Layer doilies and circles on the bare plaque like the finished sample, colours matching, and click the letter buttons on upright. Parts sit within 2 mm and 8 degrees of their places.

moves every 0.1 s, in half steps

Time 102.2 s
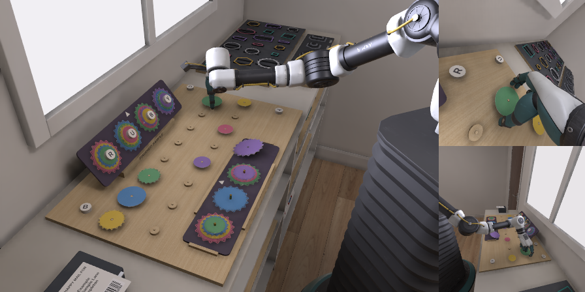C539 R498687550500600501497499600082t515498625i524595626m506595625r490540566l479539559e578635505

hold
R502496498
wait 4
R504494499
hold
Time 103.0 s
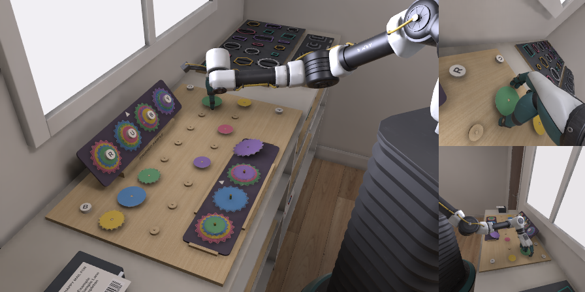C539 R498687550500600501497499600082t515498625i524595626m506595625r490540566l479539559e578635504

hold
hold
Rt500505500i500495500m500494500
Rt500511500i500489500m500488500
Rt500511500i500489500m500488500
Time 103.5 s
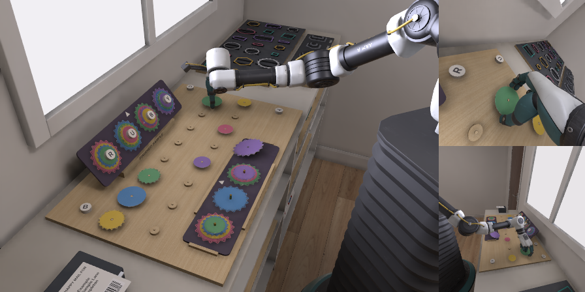C539 R498687550500600501497499600067t515505625i524587626m506587625r490540566l479539559e579635505

Rt500510500i500489500m500488500
R502496498t500501500i500501500m500500499
Rt501504500i500501500m500500499r500501499l500501499
Rt501504500i500502500m500500499r500500497l501500497
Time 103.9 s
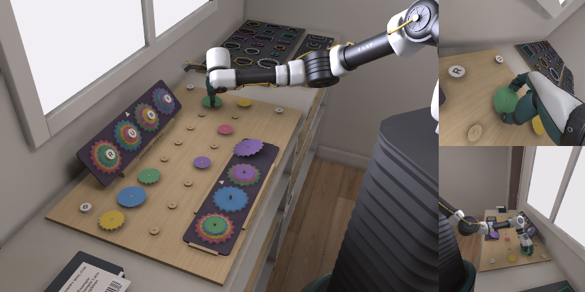C539 R498687550500600501497499600060t515509625i524585626m506583624r490540565l479539559e579635505

Rt501507500i500496500m500495500l501500497
R502498498r500500497l501500497
R502498498t500505499i499495499m500495500r500500497
R502496498t500507500i499495500m500494500l500501498
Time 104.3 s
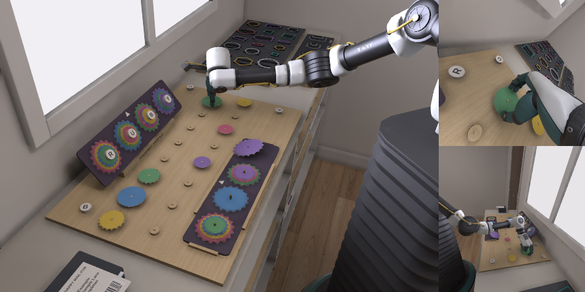C539 R498686550500600501497499600055t515512624i523581625m506582625r490540561l479539555e579635505

R503492496t500508500r500501497l500501498
R503486496t500509499i500497500l500501498
R502476498r500501497l500501498
R501464494500498500500
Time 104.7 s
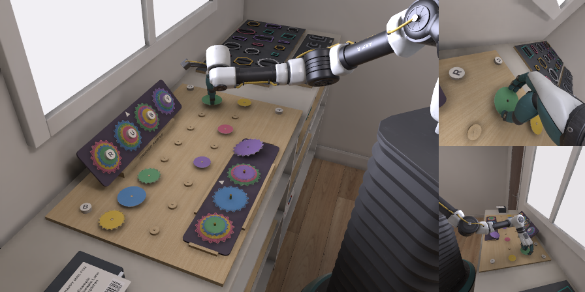C539 R498685550500600501497499600053t515512624i523580625m506582626r491541559l479541553e579634506

R498454469496486497500
R493446438491472493500r499501499l500501499
R490450402488456488500
R491460380486446486500
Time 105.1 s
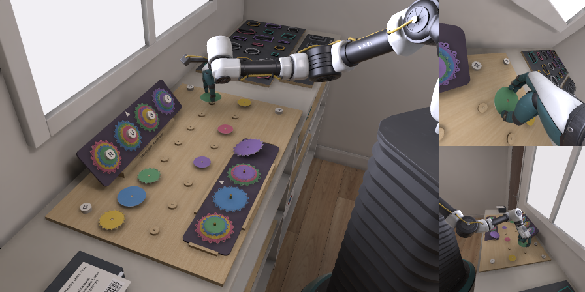C539 R496675536506600497477505597054t515512624i523580625m506582626r490542557l478542552e581633509

R497472368484440486500r500501499l500500499
R501480367484438486500
R507484368486438488500
R513486368485438490500
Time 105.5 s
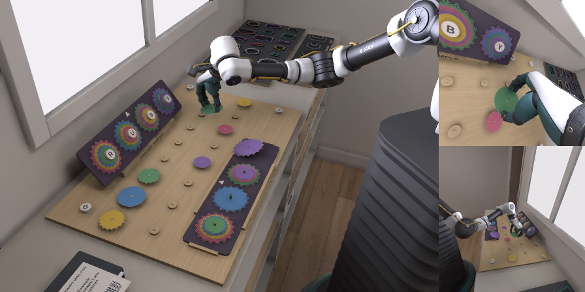C539 R497672514516598492445515582054t515512624i523580625m506582626r490543556l478542551e583636507

R518486371487438492500
R522488374487438494500
R527490379488438496500
R531490383488440498500
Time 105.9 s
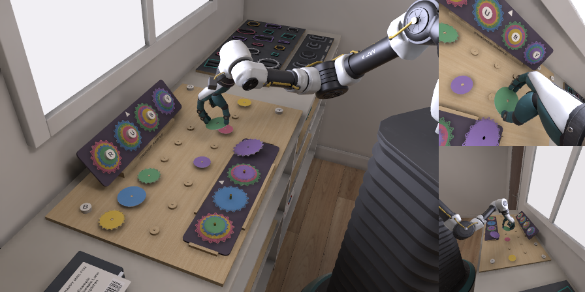C539 R502670488524597493415524547054t515512624i523580625m506582626r490543556l478542551e585642501

R534492388490440501500
R538494390490440503500
R539494395491442507500
R543494399491442509500
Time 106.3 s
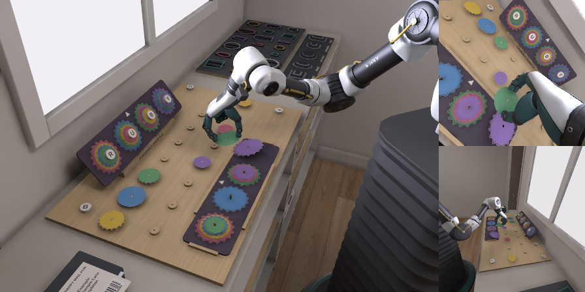C539 R509669467523597497403523510054t515512624i523580625m506582626r490543556l478542551e589649494

R546498406492444511500
R547500410492444513500
R549500414494446515500
R548502420493446517500
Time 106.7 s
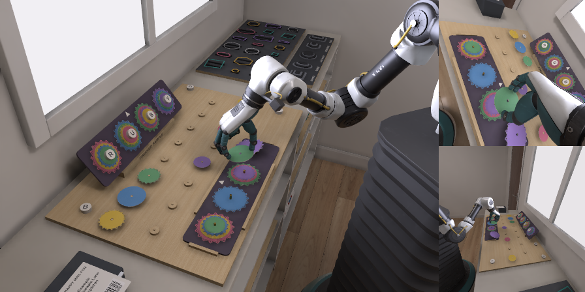C539 R516670452516599500404516477054t515512624i523580625m506582626r490543556l478542551e596656486

R551504424493448519500
R550506430495450521500
R542508445495460520500
R532508460498470516500
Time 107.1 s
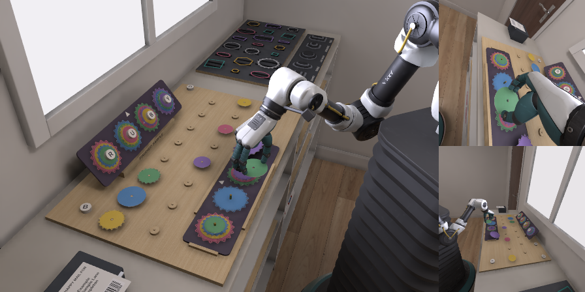C539 R525671439503600500415502447053t515512624i523580625m506582626r490543556l478542551e607661478

R517504478499484508500
hold
hold
hold
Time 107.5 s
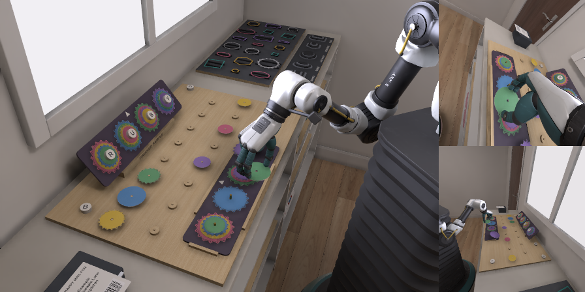C539 R526672437499600499419499441053t515512624i523580625m506582626r490543556l478542551e611662476

R500498498
hold
hold
R501500496
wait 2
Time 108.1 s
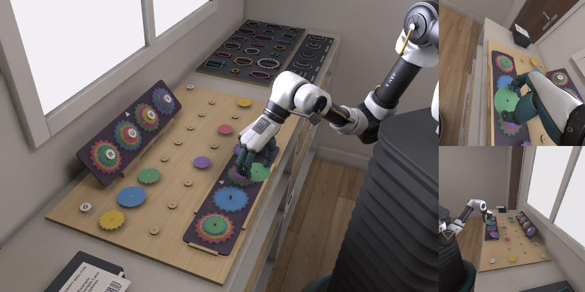C539 R526672437499600499419499441053t515512624i523580625m506582626r490543556l478542551e611662475

R500498498
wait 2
B502502497
B507508490
B514517479
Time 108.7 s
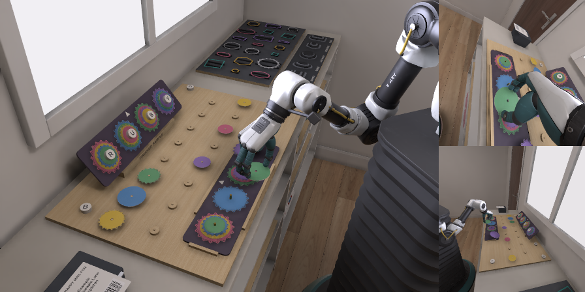C539 R526672437499600499418499442053t515512624i523580625m506582626r490543556l478542551e611662474

B522526467
B530534457
B536540449
B541545442
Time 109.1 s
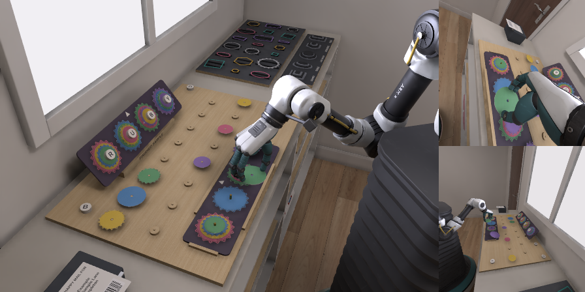C539 R523672433499600499412499452053t515512624i523580625m506582626r490543556l478542551e611663459

B544548438
B546550435
B546549436
B545548436
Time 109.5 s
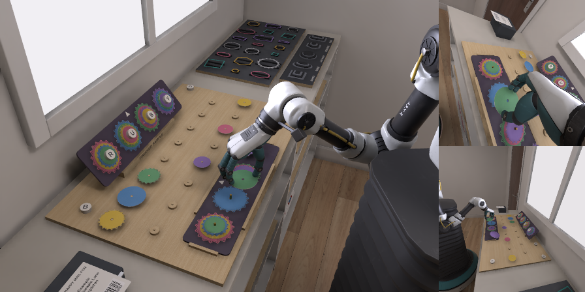C539 R516672429499600500404499471053t515512624i523580625m506582626r490543556l478542551e609662440

B542545441
B537541446
B531534456
B524528464
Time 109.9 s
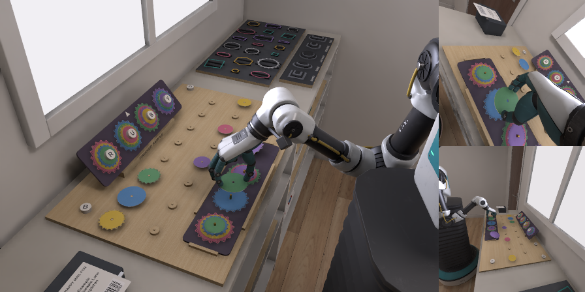C539 R510673427499600500401499486053t515512624i523580625m506582626r490543556l478542551e604662424

B517520475
B509511486
hold
hold
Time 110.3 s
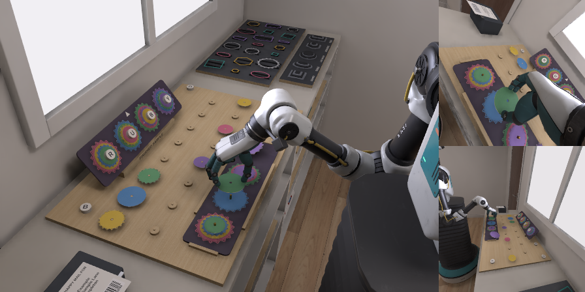C539 R509672427499600500401499490053t515512624i523580625m506582626r490543556l478542551e603662419

hold
hold
hold
hold
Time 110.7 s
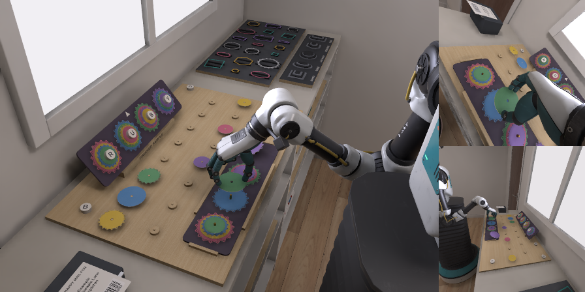C539 R510672427499600500401499489053t515512624i523580625m506582626r490543556l478542551e602662418

hold
hold
hold
hold
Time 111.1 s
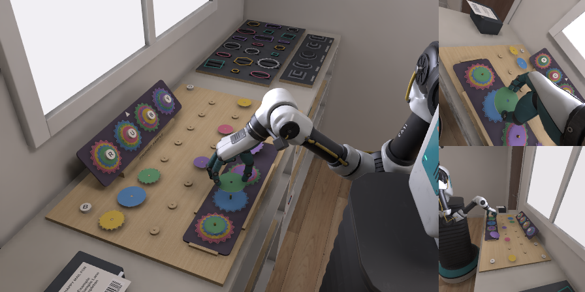C539 R510672427499600500401499489053t515512624i523580625m506582626r490543556l478542551e602662418

hold
hold
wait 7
R499506496
R499514496
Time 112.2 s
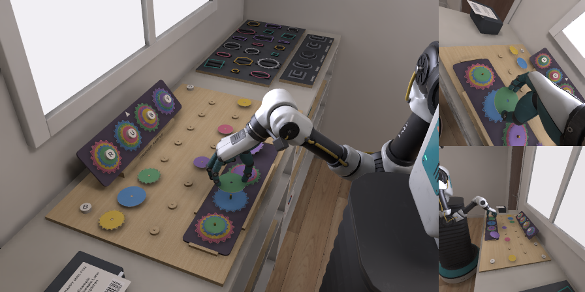C539 R510673427499600500401499489053t515512624i523580625m506582626r490543556l478542551e602662418

R501526496
R500530498
R500532498
R500528498
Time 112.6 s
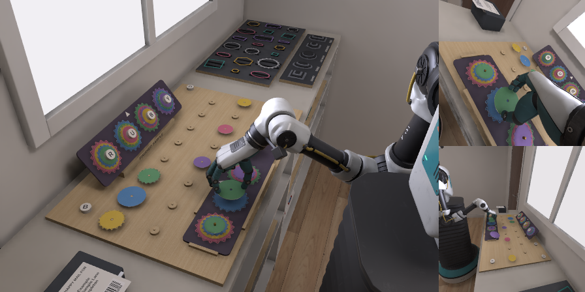C539 R510679427499600500401499489053t515512624i523580625m506582626r490543556l478542551e604663416

R500524498
R498520498
R498518498
R498518498
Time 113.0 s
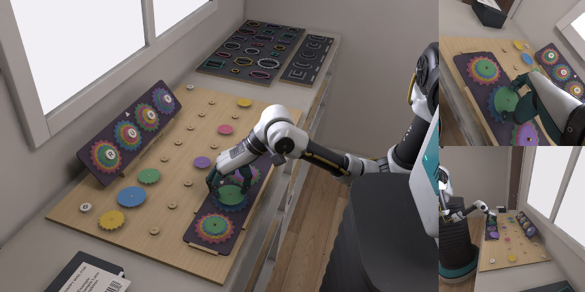C539 R510684427499600500401499489053t515512624i523580625m506582626r490543556l478542551e606663414

R500518498
R500512498
R500506498
hold
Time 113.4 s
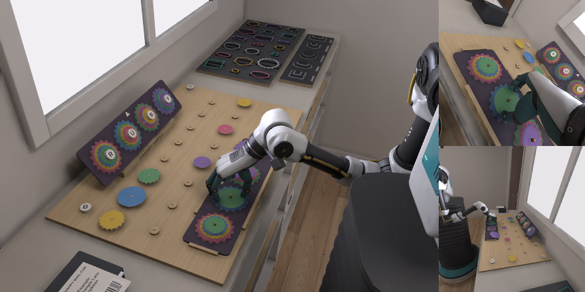C539 R510686427499600500401499489053t515512624i523579625m506582626r490543556l478542551e607663414

hold
hold
Rt500504500i500501500m500497499r500500502l500499501
Rt500497500i500506500m500503499r500499504l501499503
Rt500493500i500509500m500507499r500499506l501498507
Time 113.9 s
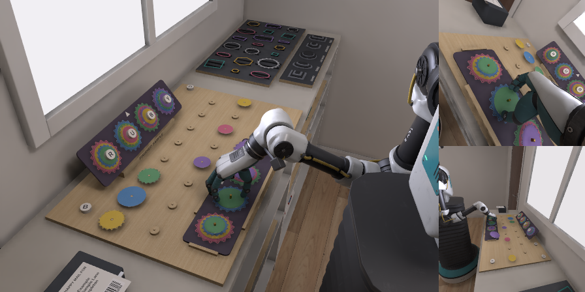C539 R510686427499600500401499489057t515512624i523583625m506583625r490542559l478541553e607663414

Rt500491500i500509500m500507500r500499504l500499505
Rt500492500
Rt500497500r500500502l500500502
hold
Rt500501500r500500502
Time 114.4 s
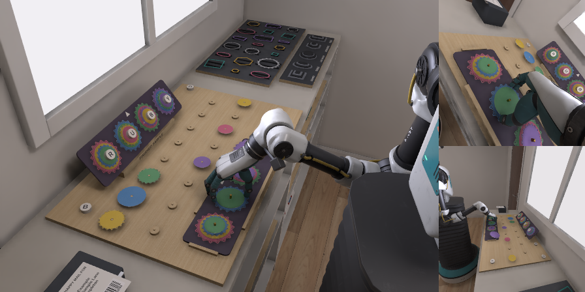C539 R510686427499600500401499489071t515503624i523590625m506589625r490541563l478539558e607663414

R500490498r500500502l501500501
R500482498
R498470498r500499501
R495462495r500499501
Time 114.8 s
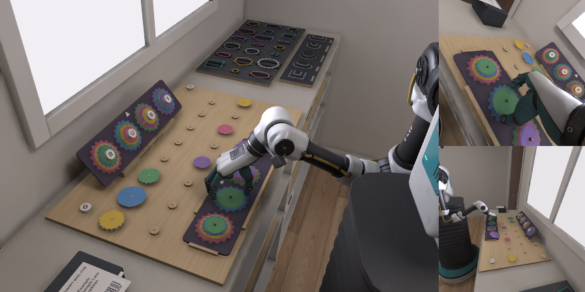C539 R510684427499600500401499489071t515504624i523590625m506590625r490541565l479539559e606663414

R471452490500498500500
R442450484500494500500
R407458475500490500500
R385472467500488500500
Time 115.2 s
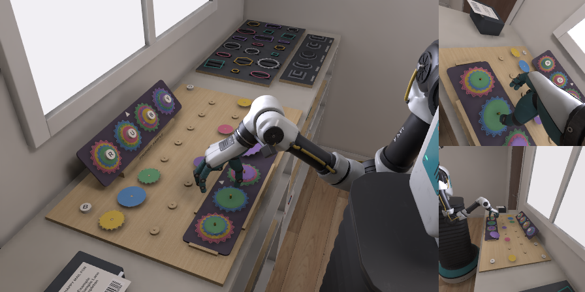C539 R500675424499600500401499486071t515504624i523590625m506590625r490540566l479539559e592663410

R376484464500486500500
R376490466502486500500
R378496466502486500500
R378498466500488502500
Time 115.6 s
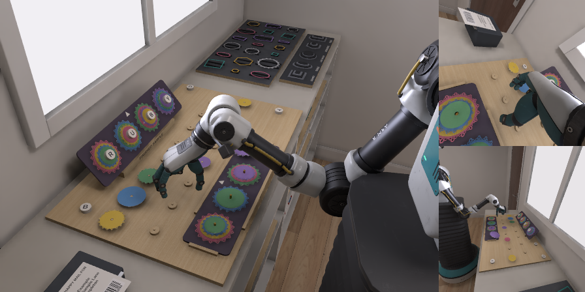C539 R479674419500600500402500478071t515504624i523590625m506590625r490540566l479539559e567657402

R378504466500488502500
R378508466500488502500
R385514467502488502500
R391516468502488502500
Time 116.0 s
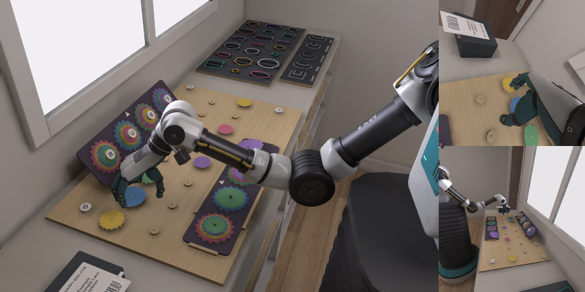C539 R453676412500600499405500469071t515504624i523590625m506590625r490540566l479539559e548645399

R407518475502490502500
R422520479500492502500
R451526487
R477532493
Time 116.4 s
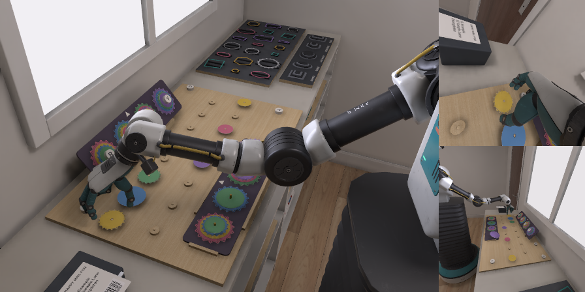C539 R437680408500600500407500463071t515504624i523590625m506590625r490540566l479539559e535631399

R496534497
R502528498
R504520501
R502512498
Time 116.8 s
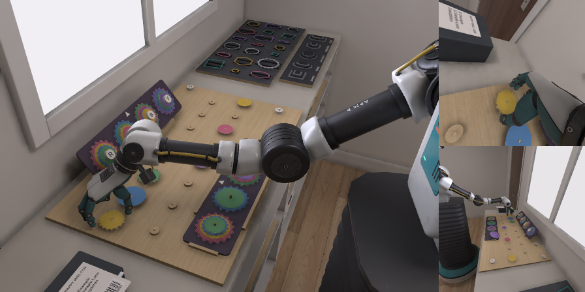C539 R436686408500600499407499463071t515504624i523590625m506590625r490540566l479539559e535630400

R502506498
hold
hold
hold
hold
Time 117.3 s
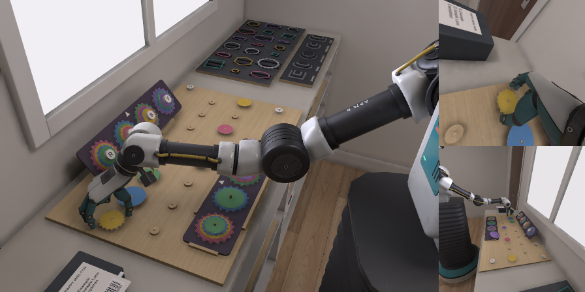C539 R436687408499600499407499463071t515504624i523590625m506590625r490540566l479539559e535630400

hold
R502494498
R504494499
hold
hold
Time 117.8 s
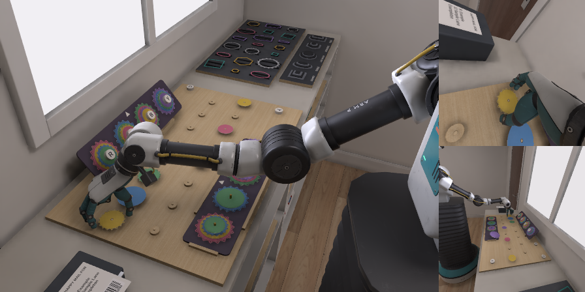C539 R436687408499600499407499463071t515504624i523590625m506590625r490540566l479539559e535631400

hold
Rt500508500i500493500m500493500
Rt500513500i500488500m500488500
R502496500t500512500i500488500m500488500
Rt500501500i501500500m500499500
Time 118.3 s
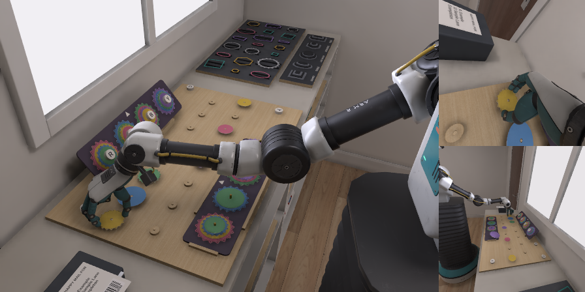C539 R436687408499600499407499463051t515514624i523579625m506580626r490540566l479539559e535631400

Rt500506500i500498500m500498500r500500499l500500499
Rt501509499i500496500m500496499r500500497l500500497
Rt500507499i499495499m500496499
Rt500506499m500496499r500500497
R503498496t500507499i500498500r500500497l501501498
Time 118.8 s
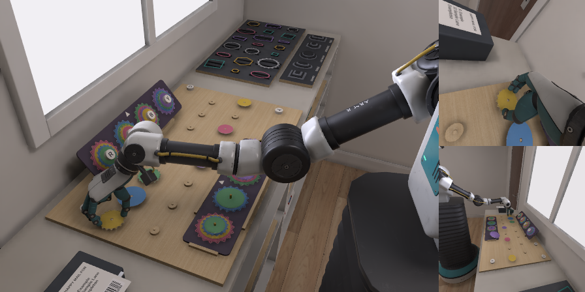C539 R436687408499600499407499463046t515517624i523577625m506579625r490540563l479539556e535630400

R503496496t501508499i500497500m500495499l501501498
R503494496r500500497l500501498
R502490498
R502484498r500501497l500500498
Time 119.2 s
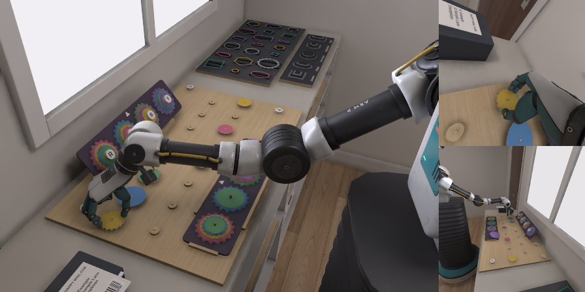C539 R437686408500600499407499463046t515517624i524577625m506579625r490540559l479541554e535631400

R500474498
R506466499l500501498
R530454504r499501498
R559448512
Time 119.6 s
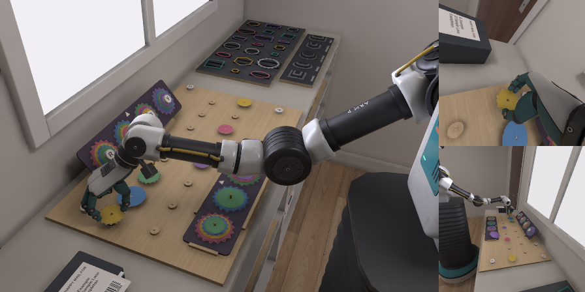C539 R437682408499600500407499463046t515517624i524577625m506579625r490541557l478541552e537633399

R588452521
R604460525r500502499l500500499
R615472529500498500500
R621480529
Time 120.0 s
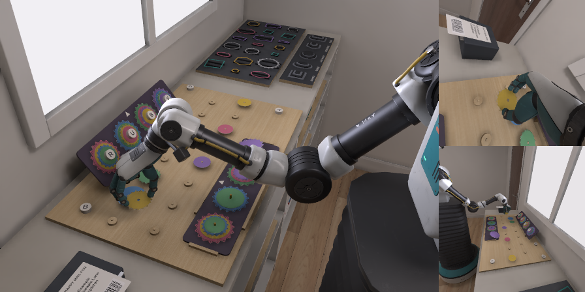C539 R456673413498600500407498463046t515517624i524577625m506579625r490543556l478542551e551647401

R625490530
R625496530500500498500
R629502533
R629504533
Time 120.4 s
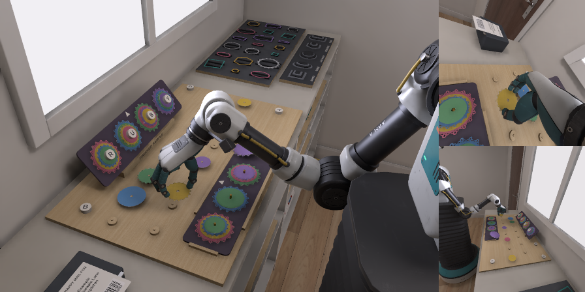C539 R480672419498600500407498463046t515517624i524577625m506579625r490543556l478542551e570658407

R629510533
R627514530
R611518526
R586518518
